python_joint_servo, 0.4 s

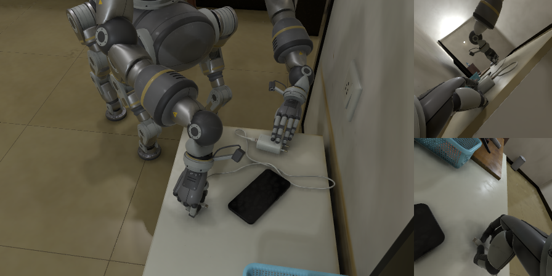R joints 71 21 -21 66 2 -73 78, 732 -315 8, -11 20 -97, 44 -87 -22, 1, tips 15 27 91, 16 45 92, 6 38 54, -8 36 48, -18 35 44. L joints 61 14 -34 61 -66 33 70, 668 4 -7, 27 -47 -84, -43 72 -54, 35, tips 20 -59 83, 17 -105 96, 2 -108 98, -14 -93 101, -24 -87 86. Torso joints 11. Camera 1138 -594 704, -58 43 -70, 60 80 0
right.servo_j([1.233, 0.366, -0.358, 1.153, 0.032, -1.272, 1.362])
right.gripper.move(0.001)
right.move_thumb(0.015, 0.027, 0.091)
right.move_index(0.016, 0.045, 0.092)
right.move_middle(0.006, 0.038, 0.054)
right.move_ring(-0.008, 0.036, 0.048)
right.move_little(-0.018, 0.035, 0.044)
left.servo_j([1.057, 0.241, -0.587, 1.070, -1.153, 0.583, 1.218])
left.gripper.move(0.035)
left.move_thumb(0.020, -0.059, 0.083)
left.move_index(0.017, -0.105, 0.096)
left.move_middle(0.002, -0.108, 0.098)
left.move_ring(-0.014, -0.093, 0.101)
left.move_little(-0.024, -0.087, 0.086)
torso.move(0.011)

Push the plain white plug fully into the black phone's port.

right.servo_j([1.197, 0.414, -0.457, 1.197, -0.012, -1.092, 1.227])
right.gripper.move(0.000)
right.move_thumb(0.015, 0.032, 0.088)
right.move_index(0.017, 0.041, 0.090)
right.move_ring(-0.008, 0.036, 0.049)
left.servo_j([1.079, 0.233, -0.621, 1.011, -1.190, 0.562, 1.235])
left.gripper.move(0.020)
left.move_thumb(0.020, -0.048, 0.091)
left.move_index(0.018, -0.089, 0.104)
left.move_middle(0.004, -0.090, 0.105)
left.move_ring(-0.011, -0.090, 0.102)
left.move_little(-0.024, -0.088, 0.086)
torso.move(0.010)
